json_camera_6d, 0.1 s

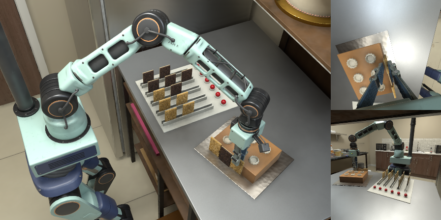R 246 160 1240, -1 64 77, -73 53 -44, 16. Base. Camera 1140, 1 -64 -77
{"arm": {"position": [0.246, 0.160, 1.240], "rotation": [0.687, 0.562, -0.461, -0.727, 0.527, -0.441], "gripper": 0.016}, "base": [0.000, 0.000, 0.000]}

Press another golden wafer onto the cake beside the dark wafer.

{"arm": {"position": [0.245, 0.161, 1.239], "rotation": [0.687, 0.562, -0.461, -0.727, 0.528, -0.440], "gripper": 0.017}, "base": [0.000, 0.000, 0.000]}
